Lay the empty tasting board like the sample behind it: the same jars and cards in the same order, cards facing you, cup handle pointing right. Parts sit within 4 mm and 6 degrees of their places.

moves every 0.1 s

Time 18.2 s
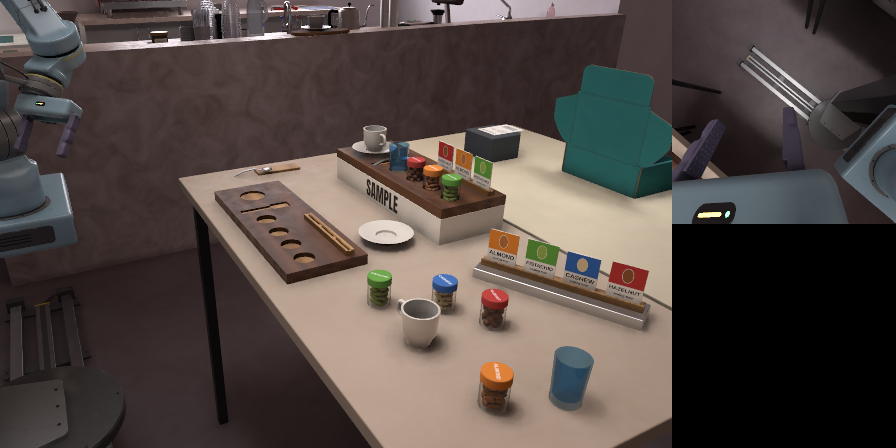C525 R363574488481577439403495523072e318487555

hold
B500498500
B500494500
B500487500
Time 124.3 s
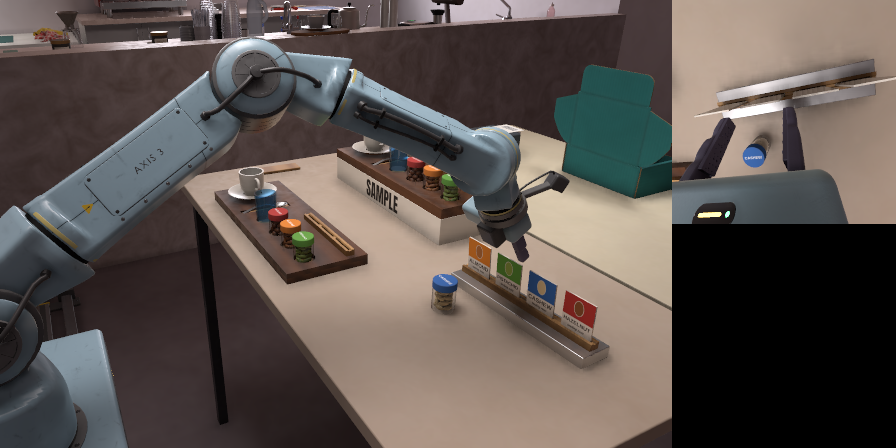C525 R572607452544586526551500414059e473537430

R509524508
R506519504500500500491
R502510502
R500504502
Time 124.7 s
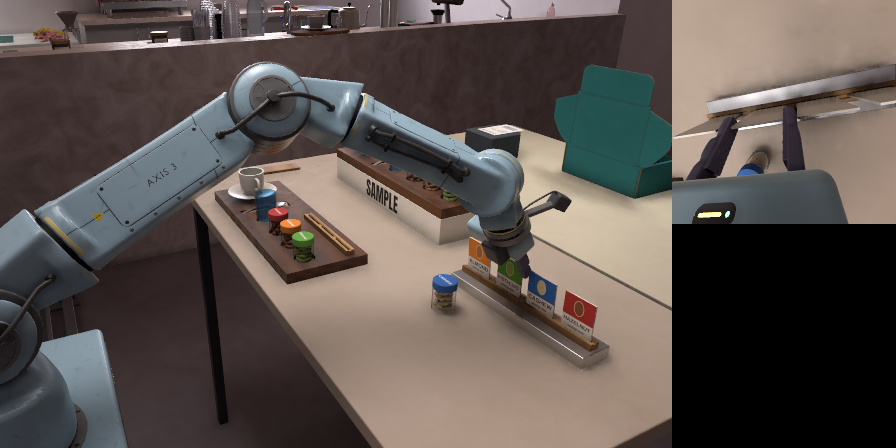C525 R575615454543586526551500414054e477543431

R499501501
hold
R500501501499500501496
hold
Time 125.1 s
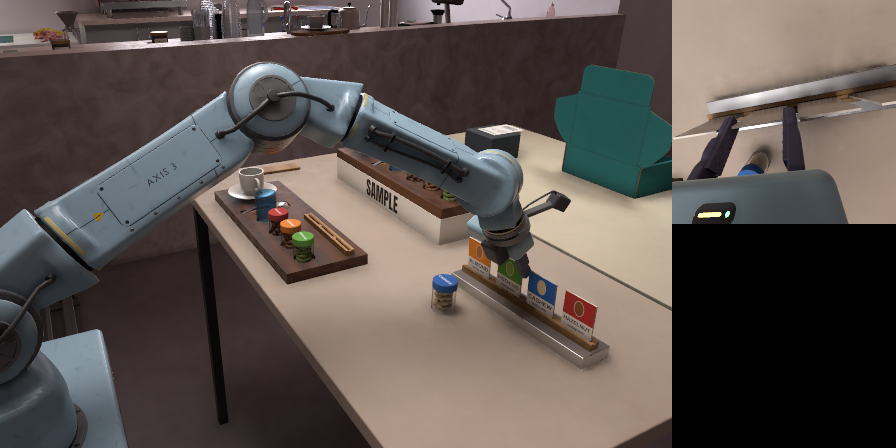C525 R575615454544586526551500414053e477544431

hold
hold
R499491500
R499479500
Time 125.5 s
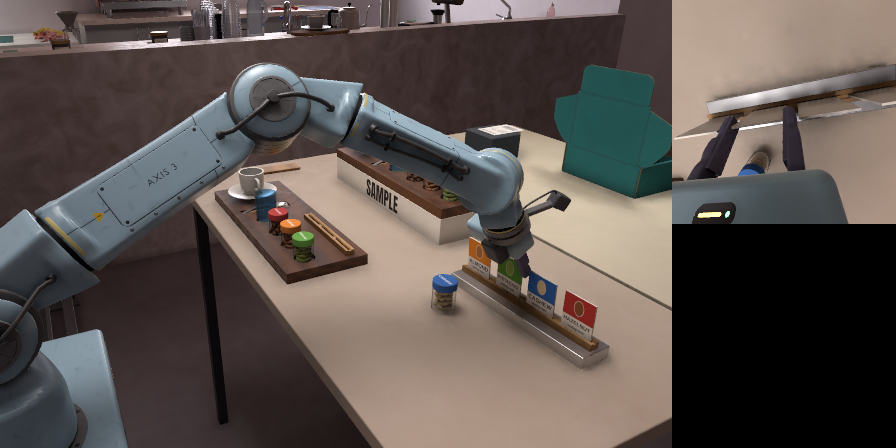C525 R575614454543587525551500414053e476543431

R498466501
R495461503
R485463509
R475470514499500500500
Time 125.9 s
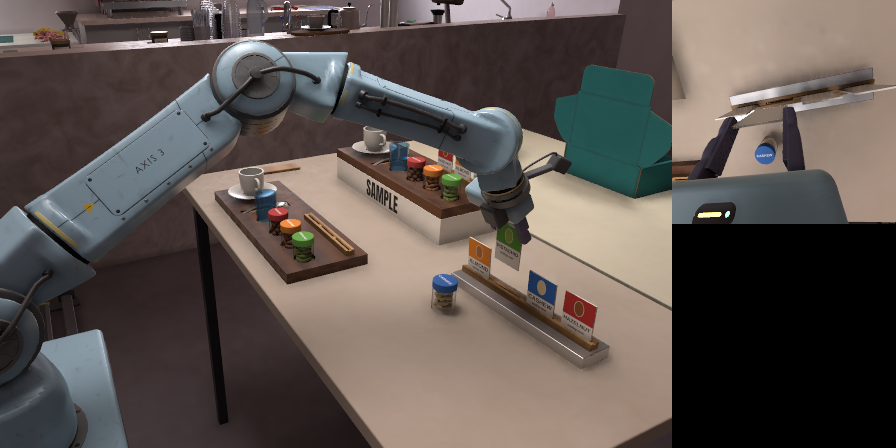C525 R571599456543587525551500414053e471536431

R465486522498501500500
R458502525498501500500
R454509528498501500500
R454509526498501500500
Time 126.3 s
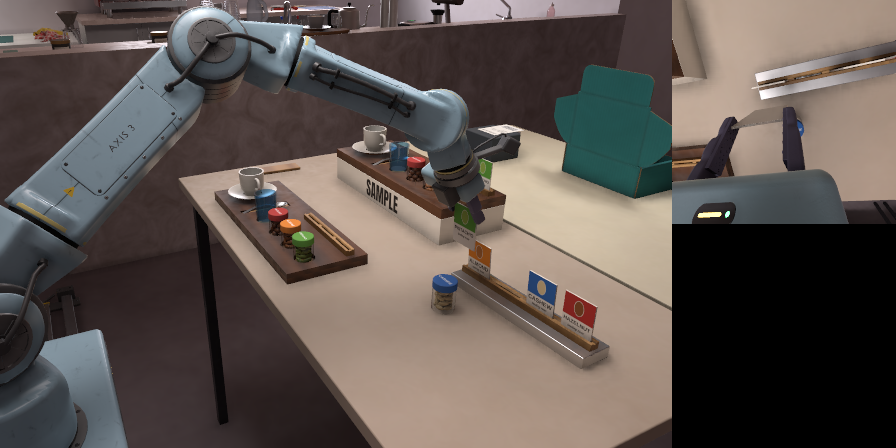C525 R554597466543587523550498413053e456527439

R454510527498501501500
R453510527498501501500
R454509527498501500500
R454509527498501500500
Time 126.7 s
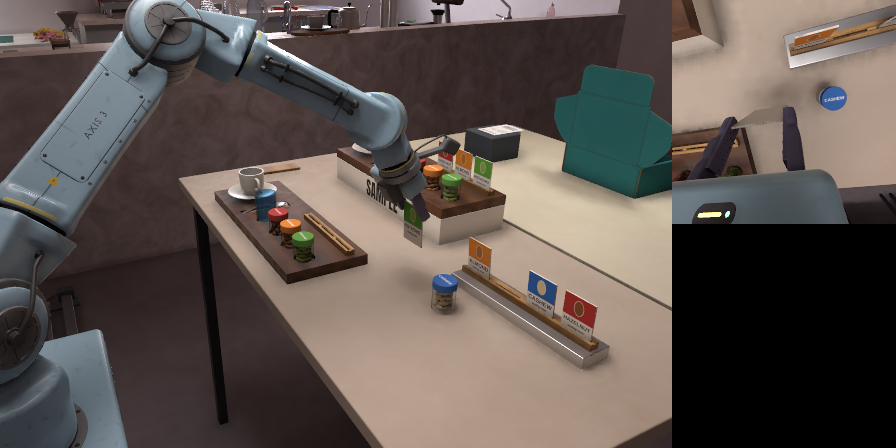C525 R534601478543588520549496413053e440524448

R454509527498501500500
R454510527497501500500
R454510527
R456510526498501501500
